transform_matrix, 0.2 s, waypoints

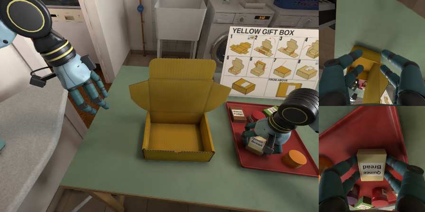R 404 -332 23, 13 -8 -99, 54 84 0, 47, tips 19 -32 131, 19 31 131, -19 32 131, -19 -31 131. L 413 183 201, 1 -26 -97, 94 33 -8, 35, tips 19 26 131, 19 -25 131, -19 -25 131, -19 25 131. Base. Head 2 47. Camera 132 3 492, 68 3 -73, 4 -100 0
right matrix: -0.834 0.536 0.131 0.404 0.530 0.844 -0.079 -0.332 -0.153 0.003 -0.988 0.023; gripper: 0.047; thumb: 0.019 -0.032 0.131; index: 0.019 0.031 0.131; middle: -0.019 0.032 0.131; ring: -0.019 -0.031 0.131
left matrix: -0.342 0.940 0.006 0.413 0.907 0.332 -0.259 0.183 -0.246 -0.083 -0.966 0.201; gripper: 0.035; thumb: 0.019 0.026 0.131; index: 0.019 -0.025 0.131; middle: -0.019 -0.025 0.131; ring: -0.019 0.025 0.131
base: 0.000 0.000 0.000
head: 0.038 0.821

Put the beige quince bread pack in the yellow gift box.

right matrix: -0.834 0.536 0.131 0.403 0.531 0.844 -0.079 -0.333 -0.153 0.003 -0.988 0.029; gripper: 0.031; thumb: 0.019 -0.022 0.129; index: 0.019 0.014 0.128; middle: -0.019 0.015 0.127; ring: -0.019 -0.014 0.127
left matrix: -0.342 0.940 0.006 0.413 0.907 0.332 -0.259 0.183 -0.245 -0.083 -0.966 0.201; index: 0.019 -0.026 0.131; middle: -0.019 -0.026 0.131; ring: -0.019 0.026 0.131
